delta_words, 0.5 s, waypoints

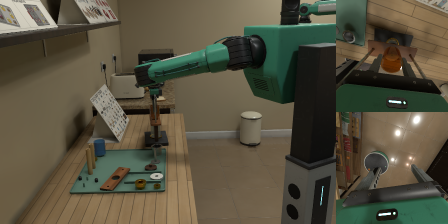R 754 206 1880, 0 100 0, 90 0 44, 110. L -92 513 1797, 0 100 -1, -9 1 100, 56. Camera 1555, -1 29 96, 100 3 0

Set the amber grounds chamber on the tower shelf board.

R right 0 tipaway 0 L down 12 cw 1 close 8
